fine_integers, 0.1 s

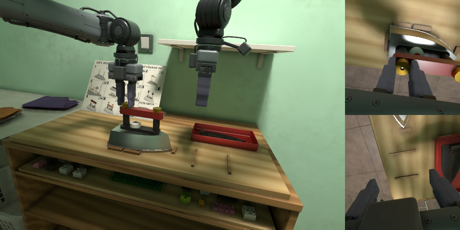R 298 -185 215, 0 0 -100, 100 3 0, 94. L 317 62 165, 0 0 -100, -3 -100 0, 26. Base. Camera -204 -221 321, 92 22 -31, 25 -97 7
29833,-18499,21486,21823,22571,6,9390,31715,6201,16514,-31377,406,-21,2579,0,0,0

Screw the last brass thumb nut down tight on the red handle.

29828,-18510,21495,21822,22572,4,9390,31651,6075,16514,-30281,8251,-34,6,-2,-15,0
